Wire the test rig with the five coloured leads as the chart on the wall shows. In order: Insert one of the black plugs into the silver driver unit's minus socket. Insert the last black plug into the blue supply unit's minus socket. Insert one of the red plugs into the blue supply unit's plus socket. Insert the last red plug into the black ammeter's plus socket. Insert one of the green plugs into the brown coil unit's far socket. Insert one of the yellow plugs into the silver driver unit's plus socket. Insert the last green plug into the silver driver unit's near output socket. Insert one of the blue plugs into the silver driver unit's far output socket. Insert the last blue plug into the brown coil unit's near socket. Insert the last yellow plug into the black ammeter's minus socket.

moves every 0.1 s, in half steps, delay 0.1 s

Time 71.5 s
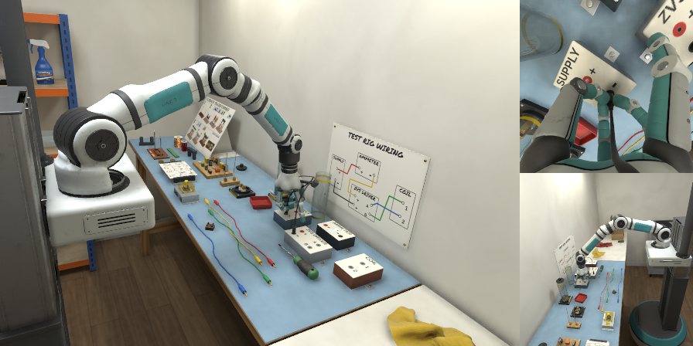C521 R537652553508600497401508484005t500494633i589471645m515508631r492503634l411471646e473529496

Rm500501500r500501499
Rt500498499m501503500r499503499
Rt500492500i508497496m502509501r497509499l492497496
Rt500490500i513496493m502513502r496512499l487496492
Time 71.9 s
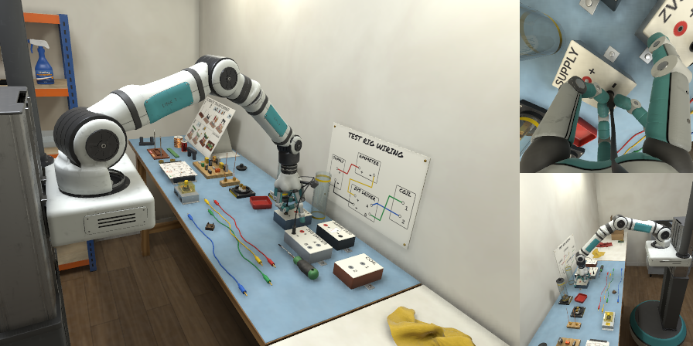C521 R537652553508600497401507485009t500492632i589471645m516510630r490505633l411471646e473530496

Rt500491501i513496492m500510502r496512500l487496492
Ri513496491m498505501r499506500l487496491
R500496497i511496492m497500501r501501501l487496490
Ri510497493
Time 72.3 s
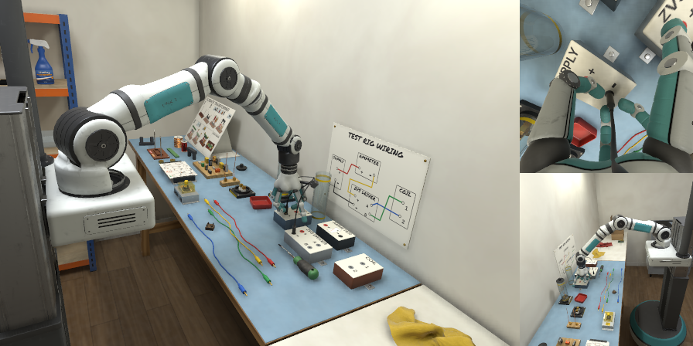C521 R537652553508600497401508485027t500482633i605466636m516521632r487516632l396466636e473530496

Rm498498501l494498494
Ri502499498m498498500r501499500l497499497
Ri502499498m498497500
R497496497m498497500
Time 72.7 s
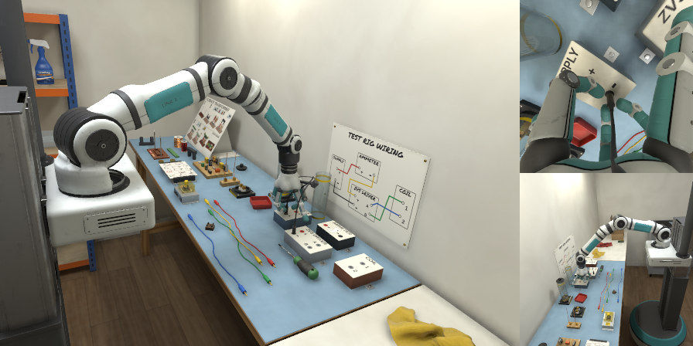C521 R537652553508600497402508485024t500482633i611464631m514519633r489515633l388464630e473529496

R492486496m498497500
R485476494
R488480495m498498500
hold
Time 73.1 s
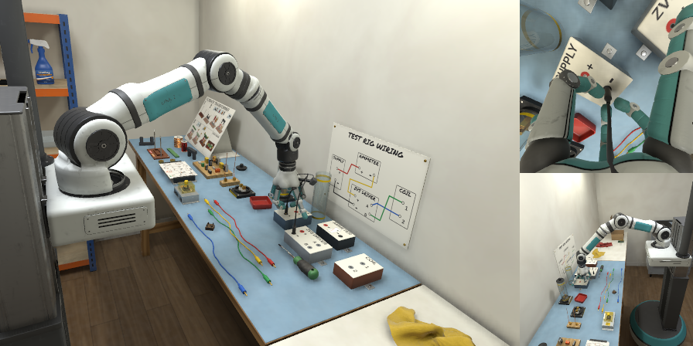C521 R535649552508600497402508484021t500482633i613463629m512516633r489515633l388464629e472526495

hold
Rt500502500m499498500r501499500
Rt500505500m497496500r503496500
Rt500505500m497495500
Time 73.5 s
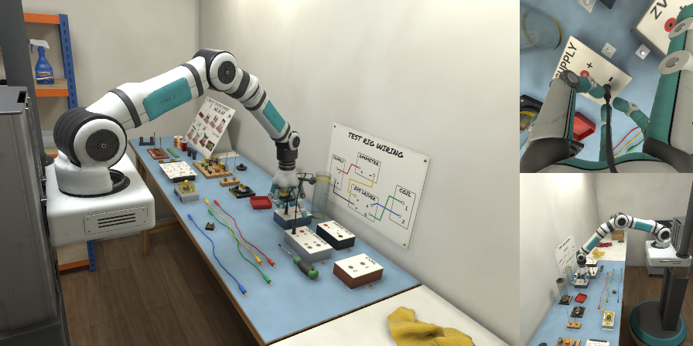C521 R535649552508600497402508484019t500483633i613463629m510514633r489514633l388464629e472526495

Rt500505500m497495500r503496500
Rt500505500m497495500r503496500
Rt500505500m496495500r503496500
Rt500501500m498497500r503496500
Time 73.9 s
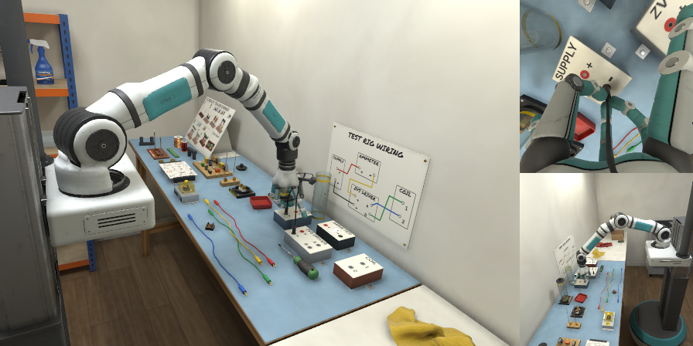C521 R535649552508600497402508485007t500489633i613463629m507509634r493510633l388464629e472526495

R499498498m499499499r504495500
Rt500500498m499500498r504495501
Rt500505496i499500501m496496496r502498497
Rt500510493i497501503m493492493r504495493l502500502
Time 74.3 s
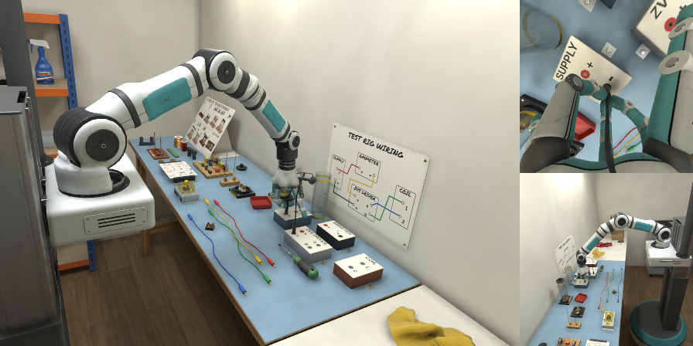C521 R535649553508600497402508485005t500488634i613463629m507509634r495506635l388464629e472526495

Rt500512491i493502506m492491492r505494491l505501504
Rt500513490i493503507m492489490r507493491l506502505
Rt500514489i493502506m491488489r507492491l506502505
R500500497t500515487i494502505m490487487r508491490l506502505
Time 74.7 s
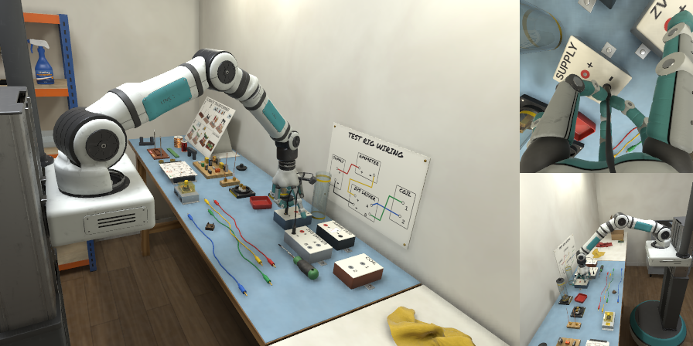C521 R535649552508600497402508485005t500489634i607465634m508509634r494507633l392465633e472526495

R500502497t500516486i494502505m489486486r508490489l506502505
R499506496l506502504
R499514496i497501502m488486486l506502504
R497522497l506502504
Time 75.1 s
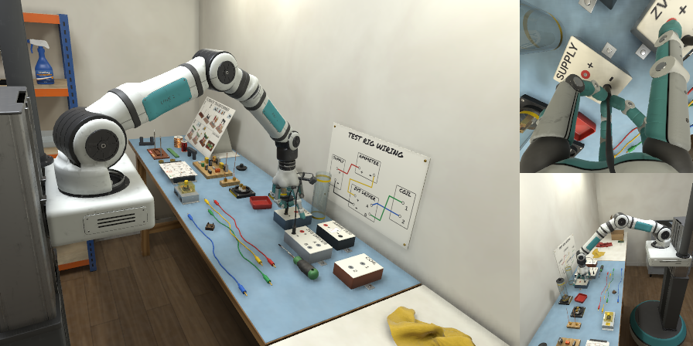C521 R535649552508600497402508485005t500489634i601467639m508509634r495507633l399467638e472526495

R496528498i499501501r507490491l507502504
R495532497i498501501m488487487r509490489l507502504
R496528493l507502504
R499530490
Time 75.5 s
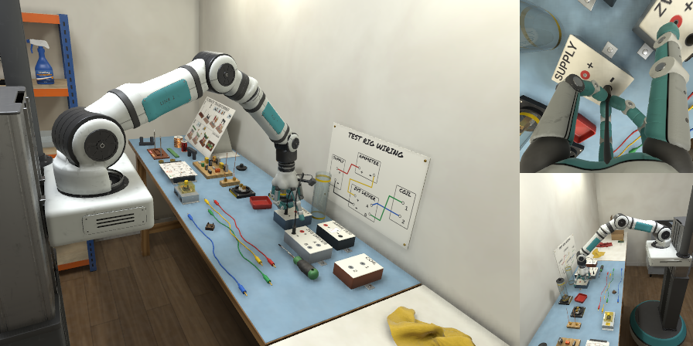C521 R535651553509600497402508485005t500489633i599468641m508509633r494507633l406469643e472528496

R502532493i497501502r509489489l504501502
R502532496i496501502
R501532494
R498532494
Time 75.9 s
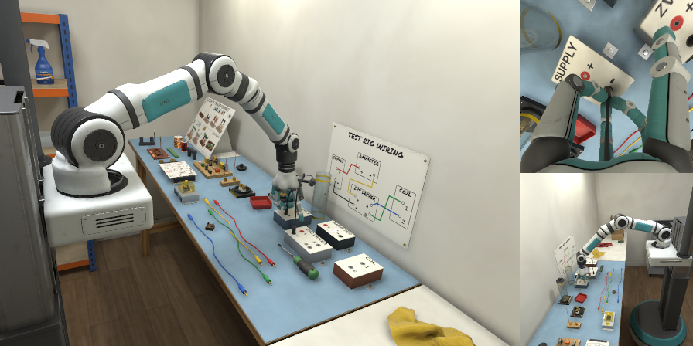C521 R535651553509600497402508485006t500490631i595469643m508510633r494508633l411471645e472528496

Ri498501501
Rt500515490i497501501
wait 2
R496512493t500508495m494492494r505493494
R496498493t500500499i502499499m500499500r500499500
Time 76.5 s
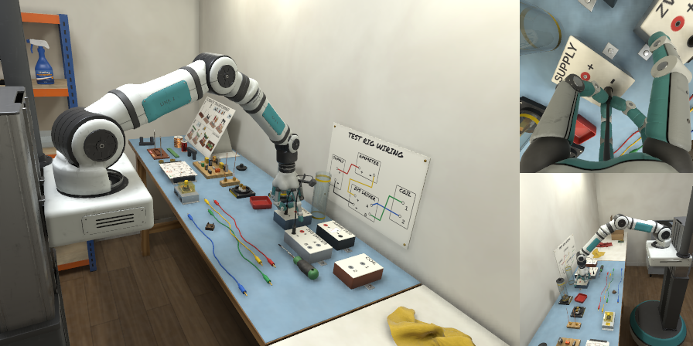C521 R535651553509600498402508485006t500490631i590471644m508510634r494509633l411471645e473529496

R496496493t500499500m500501500r500501500
R498494494t500500499m499500500r501500500
R499482496i501500500m500501500r500501500
R499470496t500500499
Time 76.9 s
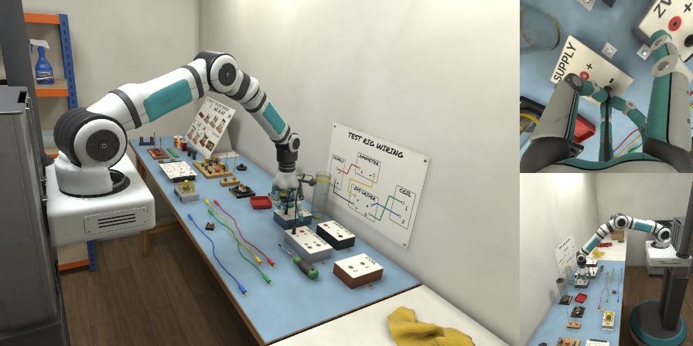C521 R535650552508600497401507484007t500489631i592470644m508511634r493509634l411471645e472527496

R499460498t500496500m503503500r498504500
R498452501t500498501i509497494m500501499r499502499l488496494
R492440509502500499500t500495501i513496492m502503499r497504499l487496492
R488430517503500495500t500492501i513496491m503504499r496506499l484495489
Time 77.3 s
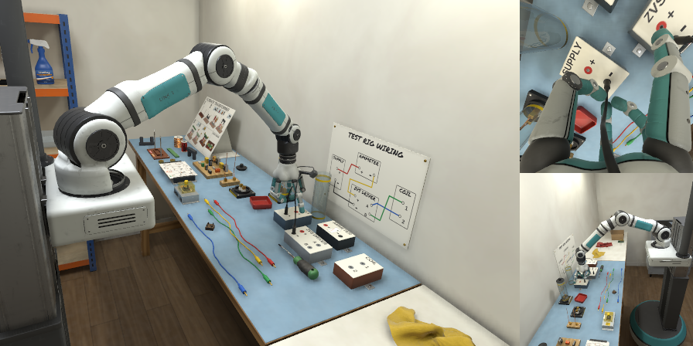C521 R535641553508600497402508485012t500487631i596469642m509512634r492511633l405469643e471522494

R484430524505500491500t500489501i512496491m505507499r494508500l487496490
R480432529507500486500t500488501i505498495m506509500r493509501
R478434536508500485500t500488501m507510500r493510501l493498495
R478438536507500486500t500489504i505498496m507510503r493510503l496499497
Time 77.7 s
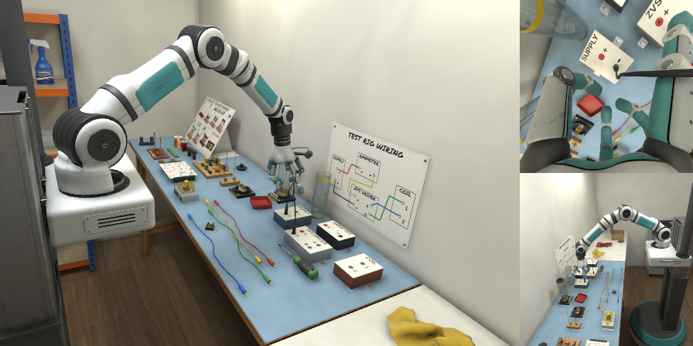C521 R531626560517599502403517485033t500474633i608465633m514519633r486519633l391464632e464512493

R482454528505500491500t500490507m507510507r493510507
R488470517503500495500t500490510m507509510r493510510l499500499
R495486507t500490510m507510511r494508510
Rt500492507m505507508r494508508
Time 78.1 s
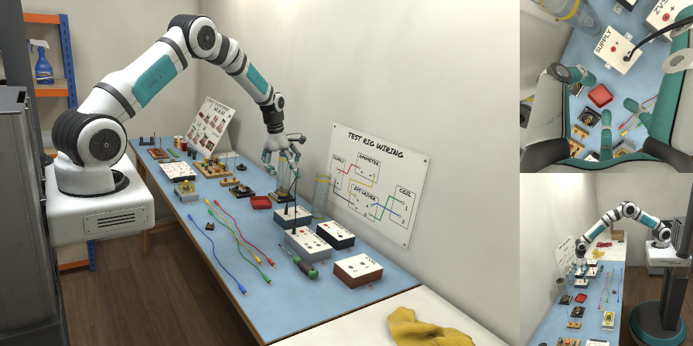C521 R528617566523597505404524486061t500461641i612463630m523531641r477531641l388464630e458506492

Rr497505504l498499498
hold
hold
Rt500499500l499500499
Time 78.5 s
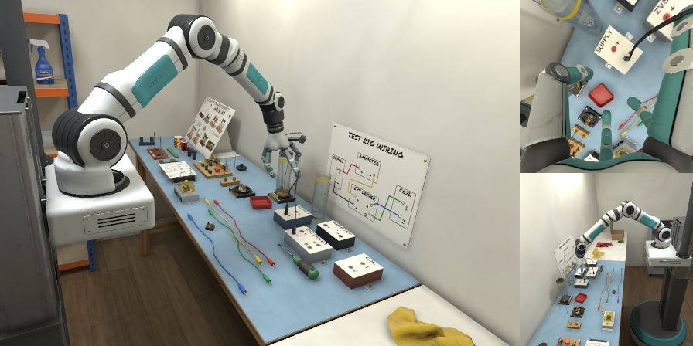C521 R528617566523597505404523486074t500455647i612463629m527537647r473537647l387463629e458506493

hold
R486496486t500504497m498497497r502497498
R463492465t500508493m496494493r504494494
R440486443t500510489m494492489r505492490
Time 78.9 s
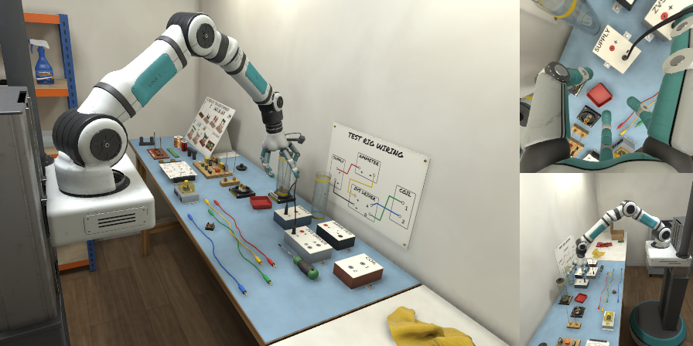C521 R526617564523597505404523486071t500457645i612463629m525535646r474536646l387464629e458505492

R422486425t500510489m494491488r506491488
R425490419504514502500t500504494m497496494r502496494
R447498427509542505500t500502498m497497496r503496495
R469504438513560510500m498498499
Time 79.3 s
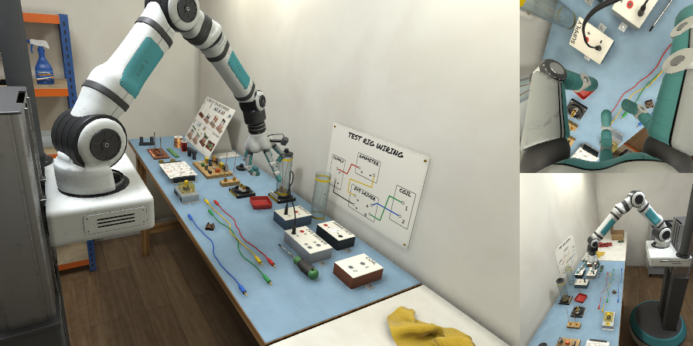C521 R511615548523597506403523495050t500467634i612463629m519526634r480527634l387464629e449492482

R482508444515566511500
R490508448513566510500t500501498
R494508453511566509500t500502498
R498508457511566509500t500501501m499498499r501498500l501500500
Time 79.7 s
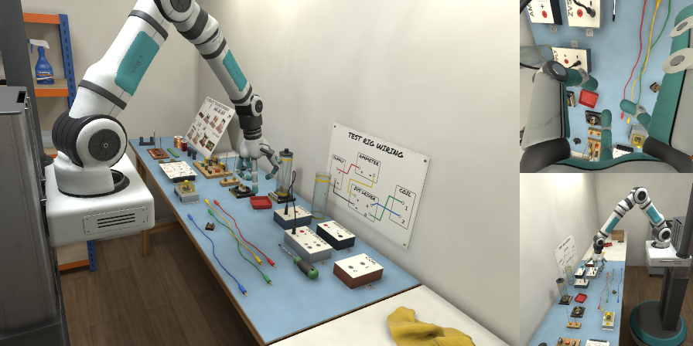C521 R507617537519598506412514545046t500468633i612463629m517524633r482525632l387464629e447487476

R501510457511568509500t500505499i497501503m497495497r504495497l504501503
R504510461511568509500t500502500i501500500m501500500r500499500l500499500
R504510461511566509500t500503498i499500501m499498499r502498499l500500501
R505510462511566509500t500499500i501500499m502503501r498502502l498499498
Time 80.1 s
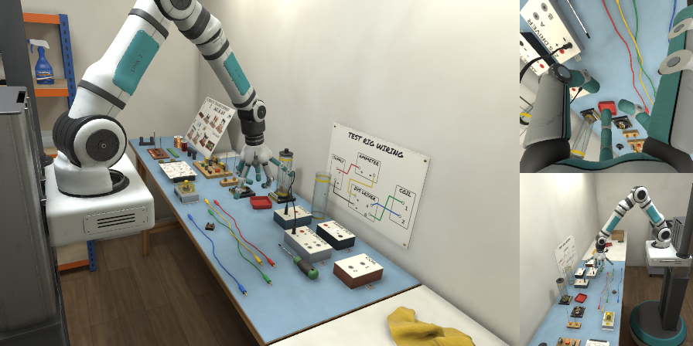C521 R507620528514599505446503584040t500471633i612463630m516522632r484522631l388463630e448486473

R506510464509568508500i501500499r499502501
R506510464508568509500i503499497m501502501l499500499
R506508464508566509500
R506510464506566508500
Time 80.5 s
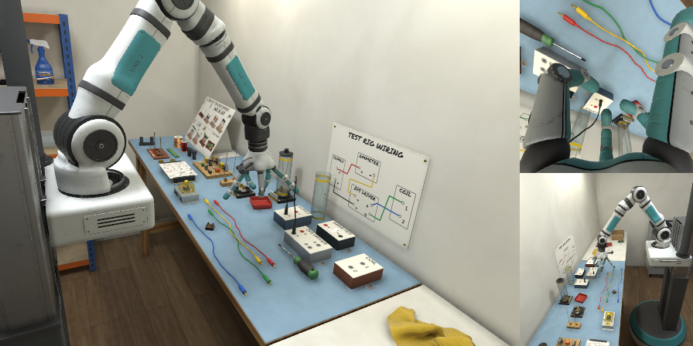C521 R509622520510599506495495600043t500470633i611464631m518524632r483524632l387463629e450486470

R505510465506566508500
R505510465505568509500
R505508462505568509500l497497497
R505508459504570507500l492492492
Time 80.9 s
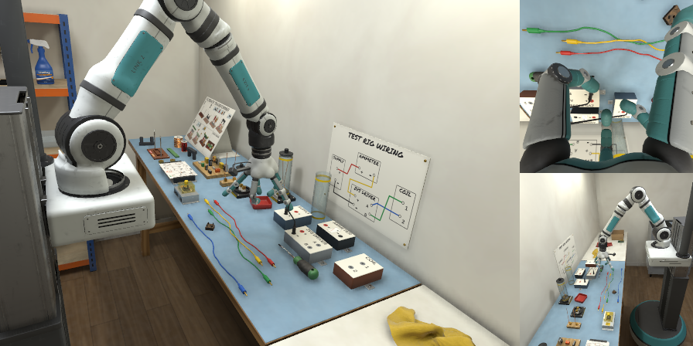C521 R510625514506600506544492589044t500470633i611464631m518524633r483524632l396473638e453486468

R503508456502572509500l488485488
R500512453499576508500l478479480
R499514449496578508500l472470474
R495516447495578509500l466463471
